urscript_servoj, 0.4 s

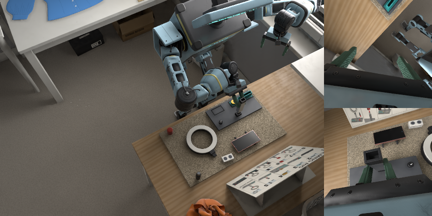R joints 118 20 -97 127 -140 99 106, 476 -35 889, 70 1 -71, 1 -100 0, 29. L joints 141 59 -78 132 -62 104 -162, 342 239 1040, 0 0 -100, -86 -50 0, 110. Torso joints 355. Base. Camera 1039 -736 2267, -47 20 -86, 47 88 -5
servoj([2.0567, 0.3443, -1.6928, 2.2218, -2.4376, 1.7247, 1.8519]) # right
rq_move(187) # right
servoj([2.4676, 1.0288, -1.3622, 2.3100, -1.0761, 1.8116, -2.8239]) # left
rq_move(0) # left
set_torso([0.355])
set_base([0.000, 0.000, 0.0000])

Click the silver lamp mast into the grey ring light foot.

servoj([2.0492, 0.3420, -1.6981, 2.2142, -2.4476, 1.7195, 1.8527]) # right
rq_move(255) # right
